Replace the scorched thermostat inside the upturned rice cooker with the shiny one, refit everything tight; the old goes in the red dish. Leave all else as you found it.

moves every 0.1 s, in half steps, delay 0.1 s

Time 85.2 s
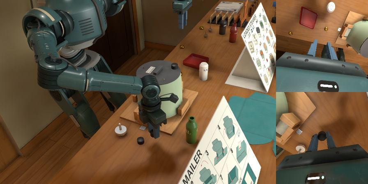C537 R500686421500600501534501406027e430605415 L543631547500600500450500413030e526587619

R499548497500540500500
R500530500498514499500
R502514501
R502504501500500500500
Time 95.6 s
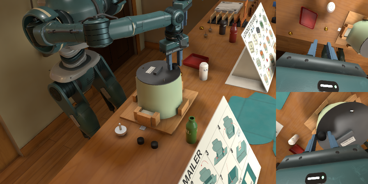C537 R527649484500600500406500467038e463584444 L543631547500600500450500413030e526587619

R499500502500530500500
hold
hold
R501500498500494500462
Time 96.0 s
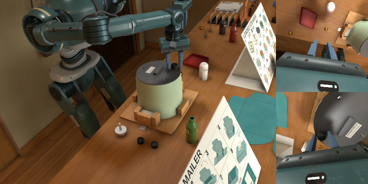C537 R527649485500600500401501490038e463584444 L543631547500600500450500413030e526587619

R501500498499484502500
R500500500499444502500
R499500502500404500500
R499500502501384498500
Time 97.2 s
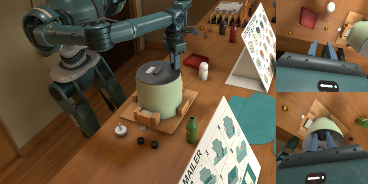C537 R527649485500600500555500416026e464590443 L543631547500600500450500413030e526587619

R498500499501376498500
R499500497501376498500e501502498
R499500497500376500500
R501500498498378499500
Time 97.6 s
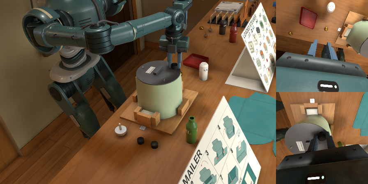C537 R527649485500600500598500480026e464591443 L543631547500600500450500413030e526587619

R501500498498378499500
R501500498501376498500
R501500498501376498500
R501500498501376498500
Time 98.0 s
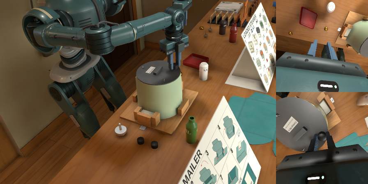C537 R527649485500600500570500572026e464592443 L543631547500600500450500413030e526587619

R501500498501378498500
R501500498501378498500
R501500498501384498500
R501500498500426500500
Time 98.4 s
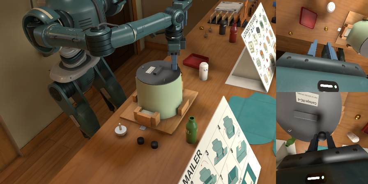C537 R527649485500600500489500599026e464593442 L543631547500600500450500413030e526587619

R500500500500472500500
hold
hold
R500500500500504500512
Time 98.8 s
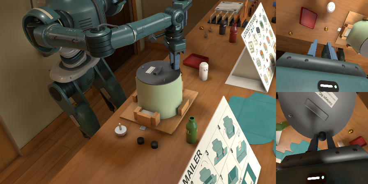C537 R527649485500600500467500594026e464593442 L543631547500600500450500413030e526587619

R500500500500516500500
R500500500500556500500
R500500500502596501500e500492500
R500500500502616501500
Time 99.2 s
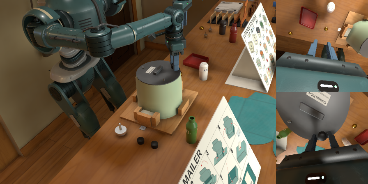C537 R527649485500600500494500600038e464593442 L543631547500600500450500413030e526587619

R500500500500622500500
R502500501500624500500
R502500501500622500500
R500500500500622500500
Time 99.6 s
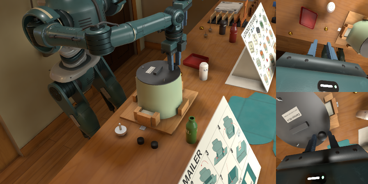C537 R527649484500600500580500560038e464592443 L543631547500600500450500413030e526587619

R500500500502624501500
R500500500502624501500
R500500500500624500500e499488502
R500500500500622500500
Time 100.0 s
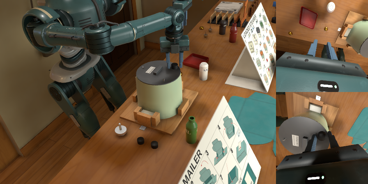C537 R527649484500600500599500486038e464591443 L543631547500600500450500413030e526587619

R499500502500624500500
R500500500500622500500
R500500500502624501500
R500500500502624501500
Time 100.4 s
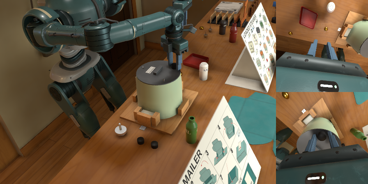C537 R527649485500600500541500409038e464589443 L543631547500600500450500413030e526587619

R500500500499622502500
R500500500499620502500
R500498500500622500500e497484501
R500500500500622500500
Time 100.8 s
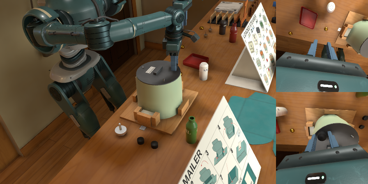C537 R527649484500600500455500411038e464587444 L543631547500600500450500413030e526587619

R500500500500624500500
R499500502500624500500
R500500500500614500500
R500500500500572500500
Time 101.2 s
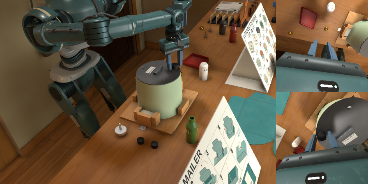C537 R527649485500600500403500477038e464584444 L543631547500600500450500413030e526587619

hold
hold
hold
R500500500502496501462
